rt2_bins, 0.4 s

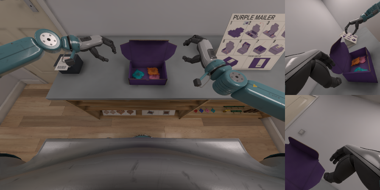R 539 -202 977, 71 38 -59, 63 2 78, 42, tips 15 19 124, 21 75 125, 4 75 125. L 559 167 936, 17 -43 -89, -55 70 -45, 41, tips 15 -19 124, 21 -75 125, 4 -75 126. Base. Head 0 63. Camera 157 0 1278, 45 0 -89, 0 -100 0

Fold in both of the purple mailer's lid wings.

0 135 126 126 149 174 125 145 128 128 128 128 128 128 128 128 128 139 125 131 128 157 176 144 128 128 128 128 128 128 128 128 128 128 128 128 128 128
